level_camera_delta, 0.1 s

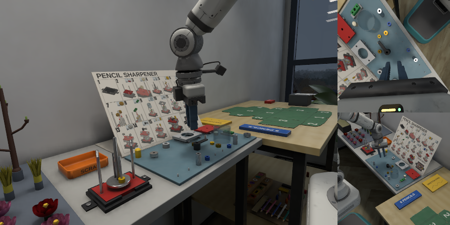R 62 142 559, 6 99 15, 19 13 -97, 19. Camera 245, -1 19 98, 100 5 0

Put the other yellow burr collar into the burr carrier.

R533514536497476488500
